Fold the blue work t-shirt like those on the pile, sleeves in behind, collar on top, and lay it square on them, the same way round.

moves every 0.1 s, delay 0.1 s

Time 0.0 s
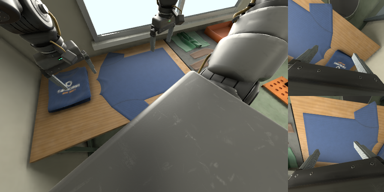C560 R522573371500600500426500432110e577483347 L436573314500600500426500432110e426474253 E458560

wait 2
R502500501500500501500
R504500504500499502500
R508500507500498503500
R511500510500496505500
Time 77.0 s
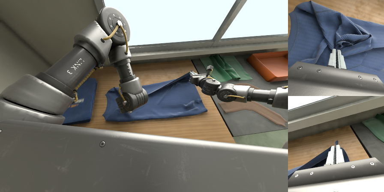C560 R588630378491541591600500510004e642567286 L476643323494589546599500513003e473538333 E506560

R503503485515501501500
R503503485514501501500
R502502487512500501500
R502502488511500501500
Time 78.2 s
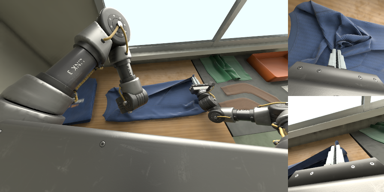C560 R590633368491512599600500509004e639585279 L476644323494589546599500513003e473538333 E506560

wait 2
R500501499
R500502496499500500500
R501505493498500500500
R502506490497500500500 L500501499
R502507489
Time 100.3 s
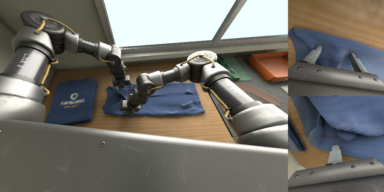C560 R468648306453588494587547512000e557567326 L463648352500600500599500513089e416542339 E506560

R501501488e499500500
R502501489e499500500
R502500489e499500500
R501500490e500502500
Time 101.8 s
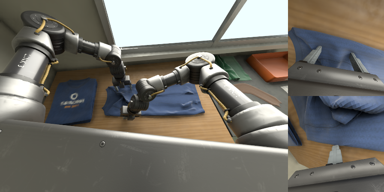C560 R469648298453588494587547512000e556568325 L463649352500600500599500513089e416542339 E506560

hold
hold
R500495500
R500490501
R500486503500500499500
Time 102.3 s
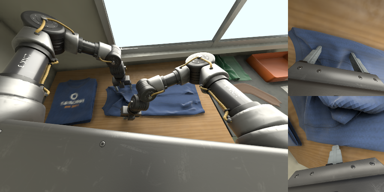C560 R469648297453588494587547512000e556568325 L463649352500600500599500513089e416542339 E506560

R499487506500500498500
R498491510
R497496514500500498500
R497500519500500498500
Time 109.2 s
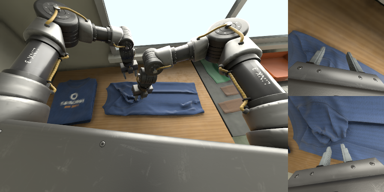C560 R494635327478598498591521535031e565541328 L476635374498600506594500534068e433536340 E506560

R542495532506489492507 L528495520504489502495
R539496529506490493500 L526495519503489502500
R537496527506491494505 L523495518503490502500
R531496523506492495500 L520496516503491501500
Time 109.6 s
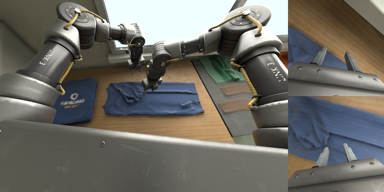C560 R510633339488599503587509549047e571535328 L487634381494599509588500548058e447538340 E506560

R526497520505493496500 L516497512503493501495
R518498514504495497500 L511498509502495501500
R512499509 L507499506501497501500
R505499505501499499500 L504500503
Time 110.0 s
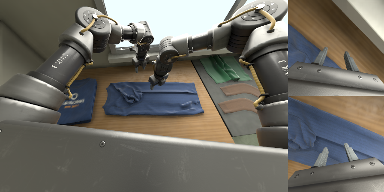C560 R520632347492599509582501557052e576532327 L493632386492599512582500557053e458540338 E506560

hold
R500500500
hold
hold
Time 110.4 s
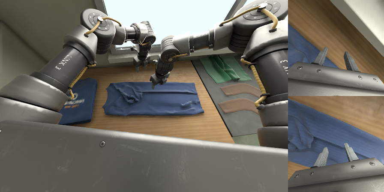C560 R522632349493599510582500558052e577531327 L494632387491599512582500558053e461541338 E506560

hold
hold
B500500493
B500500481
L501499500 B500500466
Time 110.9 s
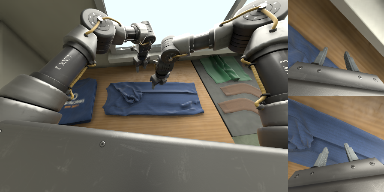C560 R522632348493599510582500558052e577531327 L494632387491599512582500558053e461541338 E506560

L503499500 B500500453
R503500500 B500500441
L502500499 B500500433
R501499499 L501500499 B500500426
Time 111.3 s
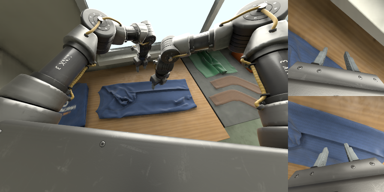C560 R522632348493599510582500558052e579531325 L494632387491599512582500558053e464541338 E506560

B500500423
B500500422
R501500500 B500500424
B500500429
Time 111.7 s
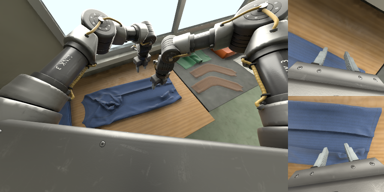C560 R522632348493599510582500558052e577531327 L495632387491599512582500558053e461541337 E506560

B500500436
B500500445
B500500457
R498500500 B500500470
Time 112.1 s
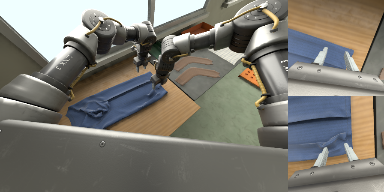C560 R522632349493599510582500558052e577531327 L494632387491599512582500558053e461541337 E506560

L498500500 B500500485
R497500500 L496500500
hold
hold
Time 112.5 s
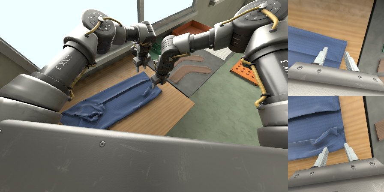C560 R522632349493599510582500558052e577532327 L494632387491599512582501558053e460541338 E506560

hold
hold
R501505500 L502504501
R501510500 L502510501
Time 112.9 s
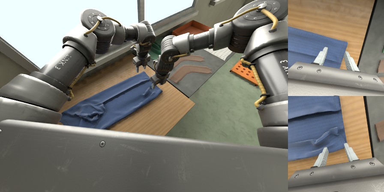C560 R522632349493599510582500558052e577532327 L494632387491599512582500558053e460541338 E506560

R501518500 L504518502499500499500
R503522501 L506523503
R503524500500499500500 L507524503499499499500
R503522501 L506523502
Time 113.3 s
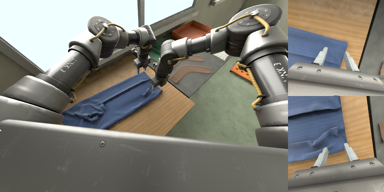C560 R522638349493599510582500558052e577536327 L495638388492599511582500558053e464546337 E506560

R501519500 L504519502
R501517500 L502516501
R500515499 L502514500
R501513499 L501513500500500499500
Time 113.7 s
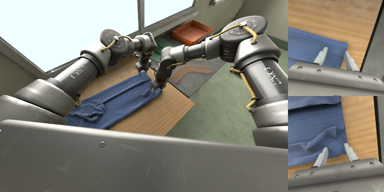C560 R523646349493599509581500558052e576542328 L497646389492599510581500558053e469554335 E506560

R500510500 L501510500499500499500
R501506500 L500507501
R500503500 L500504500
hold
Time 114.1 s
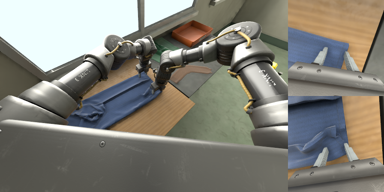C560 R523649349493599510581500558052e576545328 L497649389493599510581500558053e471557334 E506560

hold
hold
hold
R499503499500500500490 L499503499500500501490
R498503498500500500490 L498503498500500501490
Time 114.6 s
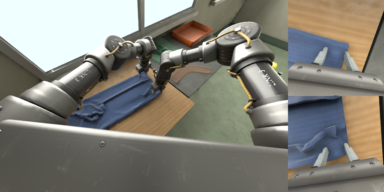C560 R523649349493599510581500558052e576545328 L497649389493599510581500558053e471557334 E506560

R497503498500500500490 L497503497500500500490
R496503497499500500490 L496503497
R496503498499500500490 L495503497499500500490
R496503497500500501490 L495503497499500501490
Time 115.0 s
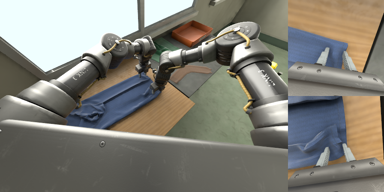C560 R522649349493599510581499558042e575545328 L497649389493599511581499558043e468556335 E506560

R497503497500500501490 L495503497499500501490
R497503497500500500490 L496503497500500500490
R497503498499500500490 L496503497500500500490
R496503498500500500490 L495503497500500500490
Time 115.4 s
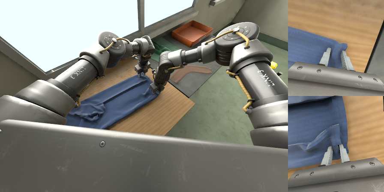C560 R521650348493599510581500558023e575545328 L495649388493599510581500559034e466555336 E506560

R496503498 L495503497499500501490
R496502497500500500493 L495503498
R495503496499500500493 L495503497499500501490
R496503497 L495503497500500500490
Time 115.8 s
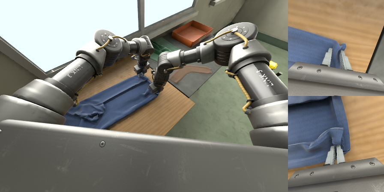C560 R520649347493599510581500558004e574546328 L494649387493599510581500558024e463554337 E506560

R496503497 L496503497500500500490
L498503499500500500492
L499503499499500500494
L499503500
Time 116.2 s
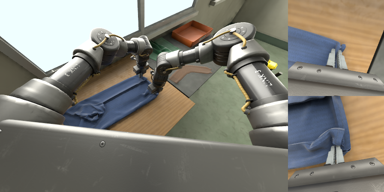C560 R519650346493599510581500558004e573546329 L493649386493599510581499559007e461554338 E506560

hold
hold
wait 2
R500502500500500500504
R500501500500500500512
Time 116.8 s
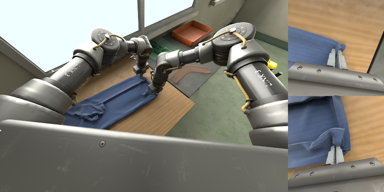C560 R518650346493599510581500558004e573546328 L493649386494599510581500559007e461554337 E506560

R500500500
R501498500499500500512
R503495502499500501500
R504492503499500501511
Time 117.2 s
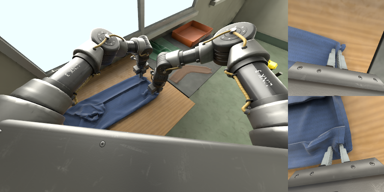C560 R519649346493599510581500558027e573545328 L493649386494599510581500559007e461554337 E506560

R506491504499500502500
R506491504499499502510
R506492505498499502500
R505494505498500502506
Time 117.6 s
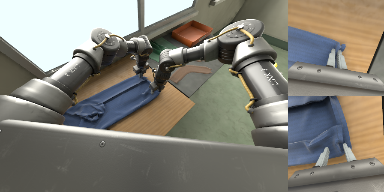C560 R520646347491599509581502558045e577543328 L493649386494599510581500559007e461554337 E506560

R504497504498500502500
R504499503
hold
hold
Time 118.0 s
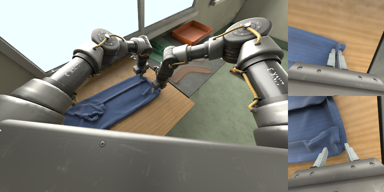C560 R522644348488599506581506559054e580542328 L493649386494599510581500559007e461554337 E506560

hold
R500503500
R500507501500500501500
R500512502
R500514502
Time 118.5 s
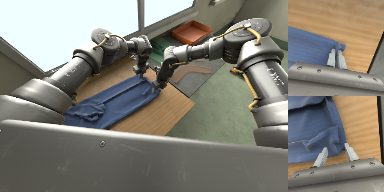C560 R523645349488599506581506559054e580543328 L493649386494599510581500559007e461554337 E506560

R500513502
R499510501499500500500e496504500
R500506501
hold
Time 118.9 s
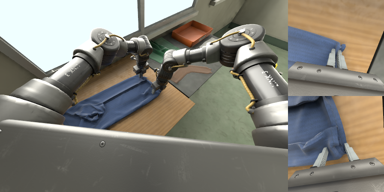C560 R523649349488599506581506559054e579546328 L493649386494599510581500559007e461554337 E506560

hold
R499504500499500502492
R497504499499500502490
R496505498499499502490
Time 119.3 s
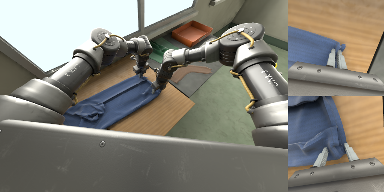C560 R523649350488599506581507558046e579545328 L493649386494599510581500559007e461554338 E506560

R496504497499499502490
R496504497498500502490
R496504497498500502495
R496504497498500502500
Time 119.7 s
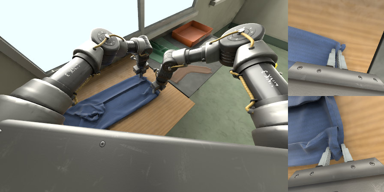C560 R522649349486599505581508559030e579546328 L493649386494599510581500559007e461554338 E506560

R496504497499500502493
R496504497498500502500
R496504497498500502494
R496504497498499502500
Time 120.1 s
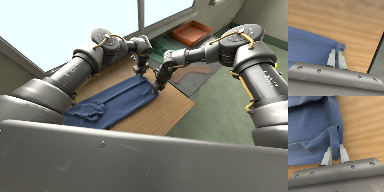C560 R520649348485599504580510559018e579546328 L493649386493599510581500559007e461554338 E506560

R497504497499499502493
R497504497499500502500
R497504497499500502494
R496504497498500502494
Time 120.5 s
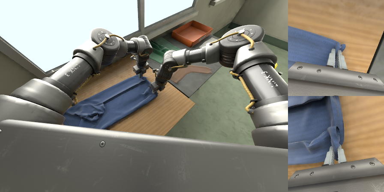C560 R519649347483598503580512559007e579547328 L493649386493599510581500559007e461554338 E506560

R495504497
hold
R497504498499500501500
hold
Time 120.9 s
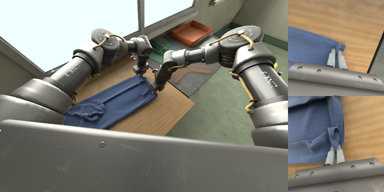C560 R518649346482598502579514559006e579547328 L493649386493599510581500559007e461554338 E506560

hold
hold
hold
R498502498 L498501499
R497499497 L497499498
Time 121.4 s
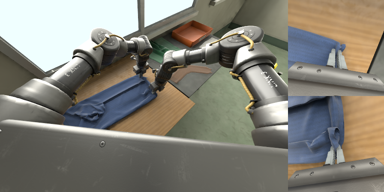C560 R518649346481598502579514559006e580547328 L493649386493599510581500559007e461554338 E506560

R495494496 L495494497
R494489496500500499500 L493490497
R493484495 L492485496
R492483494 L491484494
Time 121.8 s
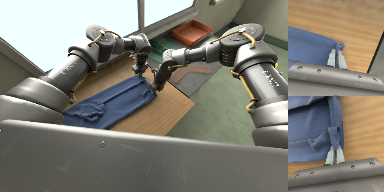C560 R516647344482598501579514559006e579546327 L491646384493599509581500559007e458551338 E506560

R490482493499500499500 L491482493
R489481492 L489481492
R485478490 L485479490
R483476487499500499500 L483476488500500499500
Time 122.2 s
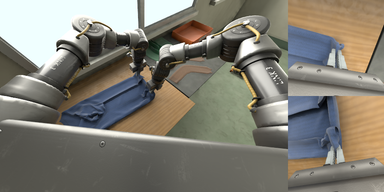C560 R512640342483598501580514559006e576541328 L487640382493599510581500559007e450545340 E506560

R481474487 L481474486500501498500
R481473486498500499500 L480473485e465475500
R480474486 L479474485500500498500
R481475486 L480474486
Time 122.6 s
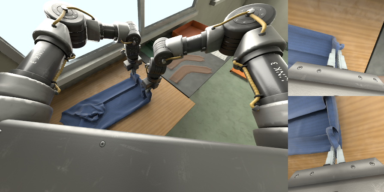C560 R505630337484599499580514559006e572535328 L480630377495599510582498558007e438537341 E506560

R481475486499500500500 L480474485500500498500
R480474485498500500500e483480497 L479473485
R478473484498500500500 L477472483501500498500
R476473483498500501500 L476471483501500498500
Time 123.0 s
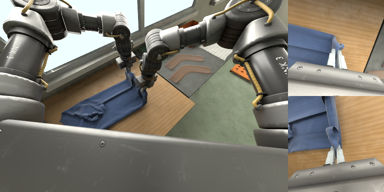C560 R498620331484599497580515558006e566528327 L472620371497599511581496558007e425529339 E506560

R477473483497500501500 L476471483501501498500e466475487
R478473484 L477471484501501498500e470471485
R481476486497499501500 L479474485501500498500e473472484
R483480487498499502500 L482478486
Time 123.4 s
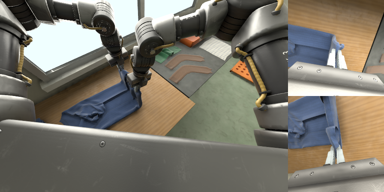C560 R489610325483598495580517558006e560521325 L463608364501599513582492557007e412520334 E506560

R487486491498500502500 L486484490500500499500
R491490494 L491489494
R496495498
R499498499 L499498499500500500500
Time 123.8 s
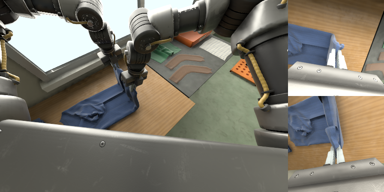C560 R484604322481598493579520558006e557518324 L458603361502599514581490557007e404514330 E506560

hold
hold
hold
hold
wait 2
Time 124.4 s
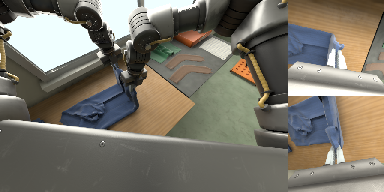C560 R484604322481598493579520558006e557518324 L458602361502599514581490557007e404513329 E506560

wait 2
L501500500
R501500500 L502500500 B500500501
R502500500 L503500501500501500500 B500500503
L503499501 B500500505
R502500501500501500500 L503499501 B499500507
R503500501 L504500501 B499500509
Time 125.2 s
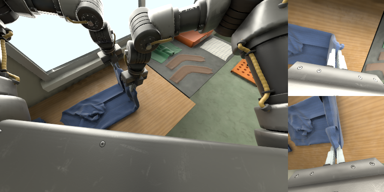C560 R485604322481598493579520558006e557518324 L459602361502599514582491557007e405514330 E506560

R504500501500502500500 L506500502500501500500 B499500511
R506499501 L508500503500502500500 B499500513
R508500502500502500500 L510500504500503500500 B499500515
R509500502500502500500 L512500505 B499500516
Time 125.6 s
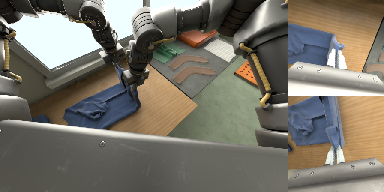C560 R487604322481598493580520556006e559518324 L461602362502599513583491555007e407514331 E506560

R510500502500503500500 L515499505501503500500 B499500517
R512499503500504500500 L517499505501503500500 B499500519
R513499503500504500500 L518499505500504500500 B499500520
R514500503500504500500 L519500505500504500500 B498500521
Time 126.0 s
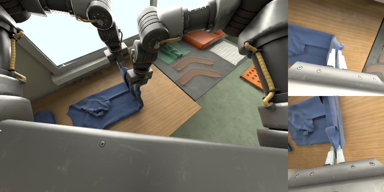C560 R491604323480598494583520553006e564518324 L467602364503599514585490552007e412514333 E506560

R515500502500504500500 L521500506500504499500 B498500522
R516500502500504500500 L522500505500504499500 B498500524
R516500502500504500500 L523500505500505500500 B498500524
R517500502500505500500 L524500506500505500500 B498500524
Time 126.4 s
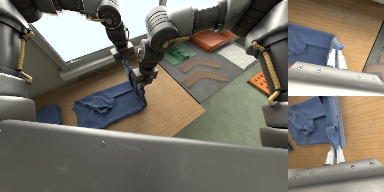C560 R496604324480598495585520548006e570518324 L475602366504599513588490547007e419514335 E506560

R518500501500505500500 L526500506501505500500 B498500525
R519500501500505500500 L527499505500505500500e525498502 B498500526
R519500501500505500500 L527500504500505500500e526498502 B498500526
R519500501500505500500 L527499504500505500500 B499500525
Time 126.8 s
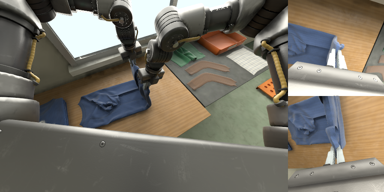C560 R503604325480598496588520542006e576518324 L485602368505599513591490541007e428515336 E506560

R520500500500506500500 L528500503501505500500 B499500525
R520500500499505500500 L528500503500506500500 B498500525
R520499500499506500500 L528500503500506500500 B498500525
R518499499500505500500e517497495 L527499502500505499500 B498500524
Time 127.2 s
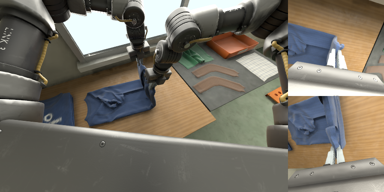C560 R511604325479598497591520536006e584519322 L496603370505599513593491534007e439515336 E506560

R518500498500505500500 L527500501501505499500 B498500523
R518500498500505500500 L526500501500505500500 B498500523
R518500498500505500500 L526500500500505500500 B499500522
R518500498500505500500 L526500500500505500500 B499500520
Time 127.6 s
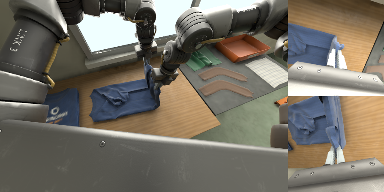C560 R518604325479598499593520529006e591518321 L506603371506599512596490528007e448516336 E506560

R517500498500505500500 L525500499501505500500 B498500519
R516500498500504500500 L524499499501505500500 B498500518
R515499497500504500500 L521499498500504500500 B499500517
R514499497500504499500 L519500499500504499500 B499500514
